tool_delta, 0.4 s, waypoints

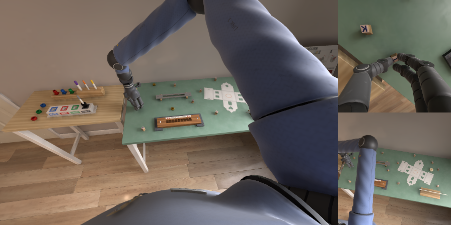R -228 650 572, 5 100 -2, 78 -5 -62, 3, tips 0 -15 176, 15 15 179, -15 5 176. Base. Camera 1484, 0 78 62, 100 0 0

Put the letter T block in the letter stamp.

R524547462498503519497t500506498i500490496m500500500 B500500500
